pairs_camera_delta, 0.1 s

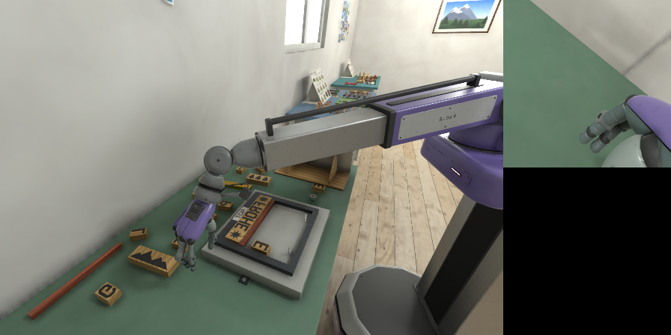R -123 210 573, 1 87 49, -55 41 -73, 54, tips 15 13 122, 24 82 123, 6 82 123, -9 32 79, -18 32 71. Base. Camera 536, -1 -88 -48

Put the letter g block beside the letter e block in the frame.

position x=-11 y=+11 z=+1 rotation rx=-0.4 ry=-5.3 rz=-2.7 grip=+1 thumb thumb_x=+0 thumb_y=+0 thumb_z=+0 index index_x=+0 index_y=+0 index_z=+0 middle middle_x=+0 middle_y=-1 middle_z=+0 ring ring_x=+0 ring_y=+0 ring_z=+0 little little_x=+0 little_y=+1 little_z=+0 | base forward=+0 left=+0 turn_left=+0.0
